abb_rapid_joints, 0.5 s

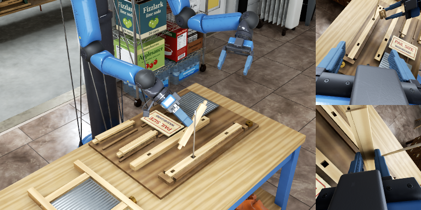R joints 5 -1 97 21 -50 -73, 596 -198 142, 74 21 -64, 63 -55 54, 27. L joints 3 23 86 52 -92 -68, 611 66 261, 20 -77 -60, -97 -25 1, 94. Torso joints 745. Base. Camera 1328 -1192 1055, -55 62 -56, 75 66 -1
T_ROB_R: MoveAbsJ [4.9,-0.7,97.1,20.9,-50.0,-72.5], vmax, fine, tool0;
T_ROB_R: g_MoveTo 27.0;
T_ROB_L: MoveAbsJ [2.7,22.7,86.0,51.6,-92.3,-67.8], vmax, fine, tool0;
T_ROB_L: g_MoveTo 94.0;
Set_torso [745.3];
Set_base [0.0,0.0,0.0];

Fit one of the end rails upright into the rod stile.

T_ROB_R: MoveAbsJ [12.8,-3.6,95.8,44.7,-38.8,-79.2], vmax, fine, tool0;
T_ROB_R: g_MoveTo 17.5;
Set_base [0.0,0.1,0.0];
